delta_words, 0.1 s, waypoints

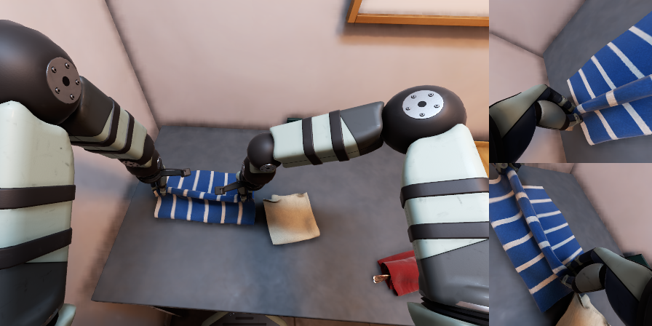R -5 581 317, -3 96 -29, -18 28 94, 0, tips 13 36 104, 17 50 105, 3 47 105, -10 44 102. L -236 582 342, -2 96 -29, 30 -27 -92, 1, tips 12 -31 105, 16 -45 106, 3 -43 105, -11 -39 103. Base. Head 0 53. Camera 652, 0 80 61, 100 0 0

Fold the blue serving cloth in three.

R away 8t502518491i499489495m500493497r500500500 L away 6 close 1t503475489i501516493m500506497r500501499 B500500500
